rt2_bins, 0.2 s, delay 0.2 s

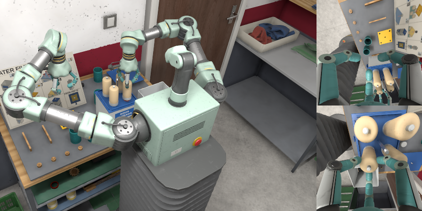R 436 -40 1082, 0 0 -100, 82 -58 0, 40, tips 0 -29 146, 24 14 146, -23 13 146. L 451 283 1158, 0 0 -100, 97 26 0, 43, tips 0 30 132, 26 -15 132, -26 -15 132. Base. Camera -574 601 2065, 56 -47 -68, -56 -82 11

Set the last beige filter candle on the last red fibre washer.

0 128 128 127 128 128 95 209 128 128 128 128 128 128 128 128 128 128 128 128 128 128 128 177 128 128 128 128 128 128 128 128 128 128 128 128
